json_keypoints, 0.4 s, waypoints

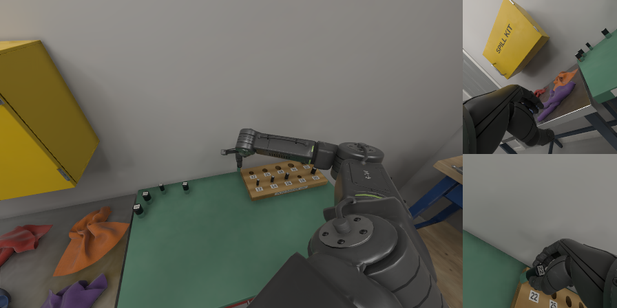R 518 -438 952, -1 0 -100, 80 -61 -1, 15, tips 13 26 104, 20 53 105, 5 54 105, -8 36 47, -18 35 43. L 265 259 900, 50 0 -87, -87 0 -50, 39, tips 13 -14 105, 18 -66 105, 3 -65 105, -11 -65 102, -23 -67 92. Base. Head -40 40. Camera 117 -55 1463, 59 -49 -64, -64 -77 0
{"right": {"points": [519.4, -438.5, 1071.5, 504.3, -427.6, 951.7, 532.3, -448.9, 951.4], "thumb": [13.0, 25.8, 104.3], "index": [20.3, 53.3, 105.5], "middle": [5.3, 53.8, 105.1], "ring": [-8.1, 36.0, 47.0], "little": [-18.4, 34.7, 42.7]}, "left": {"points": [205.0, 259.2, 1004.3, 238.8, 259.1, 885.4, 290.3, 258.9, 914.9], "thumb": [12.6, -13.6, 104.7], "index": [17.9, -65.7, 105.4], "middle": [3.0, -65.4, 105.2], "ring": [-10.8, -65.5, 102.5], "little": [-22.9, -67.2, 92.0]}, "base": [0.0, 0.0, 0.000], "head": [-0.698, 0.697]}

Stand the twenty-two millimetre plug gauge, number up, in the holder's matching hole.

{"right": {"points": [508.0, -498.1, 1069.1, 500.2, -491.5, 949.1, 514.2, -506.1, 949.1], "thumb": [13.5, 38.8, 100.3], "index": [19.2, 47.4, 103.9], "middle": [5.1, 46.8, 102.1], "ring": [-8.2, 36.2, 46.9], "little": [-18.1, 34.7, 42.7]}, "left": {"points": [204.7, 259.2, 1004.3, 238.7, 259.2, 885.4, 290.2, 259.0, 914.9], "thumb": [12.7, -13.3, 104.7], "index": [17.9, -65.8, 105.4], "middle": [3.1, -65.7, 105.1], "little": [-22.9, -67.3, 92.0]}, "base": [0.0, 0.1, 0.000]}
